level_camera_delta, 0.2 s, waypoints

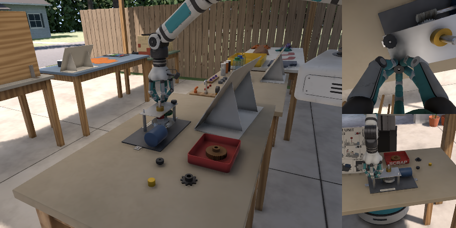R -53 331 1018, 0 100 0, -100 0 10, 21, tips 0 -17 147, 16 -6 146, 11 15 146, -11 16 147, -18 -6 146. Camera 438, -1 37 93, 100 3 0

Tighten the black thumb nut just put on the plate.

R499500501501553501485t500516491i482507489m488483488r511483488l519506489
